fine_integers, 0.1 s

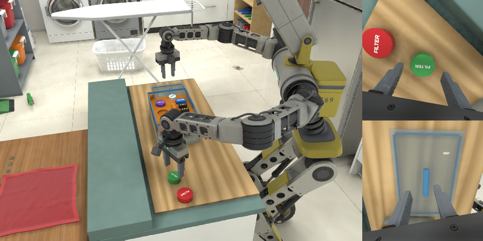R 578 -287 131, 0 0 -100, -84 -55 0, 39. L 483 320 66, 0 0 -100, 70 -72 0, 68. Base. Camera 362 1186 871, 9 -82 -56, -100 -9 -2
57806,-28695,13084,-27643,14898,-15,3918,48310,31966,6643,-29117,-11779,16,6808,0,0,0

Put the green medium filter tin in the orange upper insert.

57805,-28685,13109,-27647,14913,-25,3917,48309,31966,5643,-29118,-11779,14,6808,0,1,-2
